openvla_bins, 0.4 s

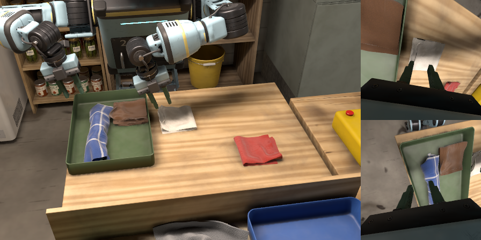R -352 -93 1252, 24 74 62, 96 -27 -4, 40. L -61 -60 1277, 31 71 64, 93 -35 -7, 36. Base. Camera 832, -1 -78 -62

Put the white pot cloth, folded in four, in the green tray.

128 128 128 128 128 128 93 143 113 122 123 113 147 92 128 128 128
